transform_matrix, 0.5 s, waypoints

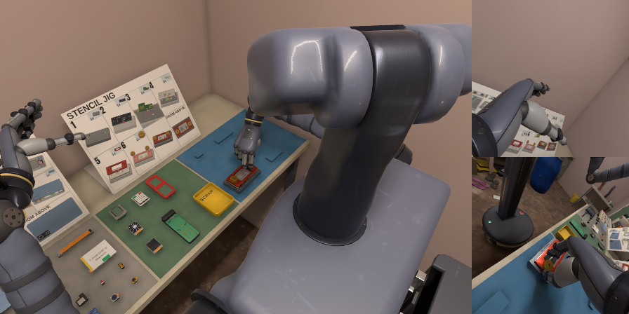R 449 -394 46, 0 0 -100, -33 95 0, 18, tips 14 31 124, 24 64 126, 6 64 124, -10 40 63, -21 39 58. L 587 75 441, 18 -98 -9, -95 -15 -29, 96, tips 15 12 123, 21 -106 124, 4 -106 125, -13 -107 122, -28 -104 102. Base. Camera -1 224 824, 46 -55 -70, -77 -64 0
right matrix: -0.945 -0.326 0.003 0.449 -0.326 0.945 0.001 -0.394 -0.003 0.000 -1.000 0.046; gripper: 0.018; thumb: 0.014 0.031 0.124; index: 0.024 0.064 0.126; middle: 0.006 0.064 0.124; ring: -0.010 0.040 0.063; little: -0.021 0.039 0.058
left matrix: -0.268 -0.946 0.180 0.587 -0.134 -0.148 -0.980 0.075 0.954 -0.287 -0.088 0.441; gripper: 0.096; thumb: 0.015 0.012 0.123; index: 0.021 -0.106 0.124; middle: 0.004 -0.106 0.125; ring: -0.013 -0.107 0.122; little: -0.028 -0.104 0.102
base: 0.000 0.000 0.000

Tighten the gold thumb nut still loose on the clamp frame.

right matrix: -0.763 0.647 -0.004 0.448 0.647 0.763 -0.003 -0.394 0.001 -0.005 -1.000 0.046; gripper: 0.003; thumb: 0.017 0.039 0.122; index: 0.023 0.057 0.124; middle: 0.006 0.061 0.124; ring: -0.009 0.040 0.057; little: -0.021 0.040 0.053
left matrix: -0.269 -0.946 0.180 0.587 -0.135 -0.148 -0.980 0.075 0.954 -0.287 -0.088 0.441
